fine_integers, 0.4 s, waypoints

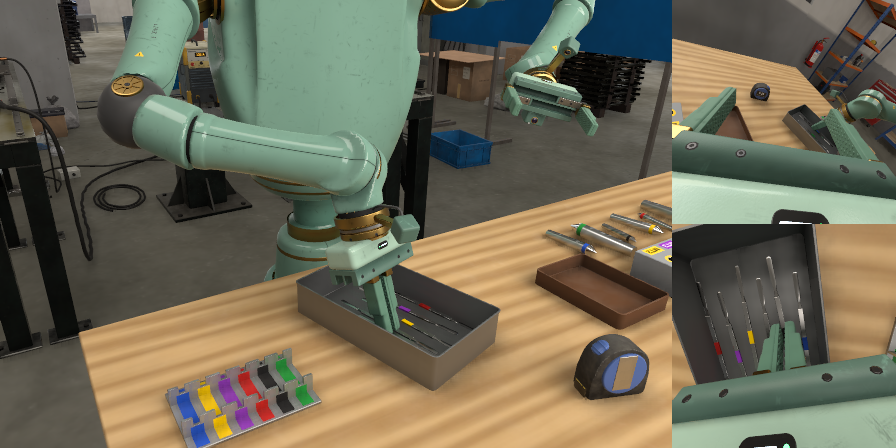R 521 -69 877, 29 15 -95, 46 -89 0, 5. L 384 268 1090, 88 -45 -14, -41 -88 24, 110. Camera 1068 -336 1289, -86 31 -41, 34 94 0
52110,-6875,87686,-29412,-7141,-4925,481,38365,26760,108962,20596,-2314,16916,11000

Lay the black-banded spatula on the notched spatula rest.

52266,-7772,93617,-29419,-7139,-4903,0,38327,26749,108984,20594,-2318,16923,11000
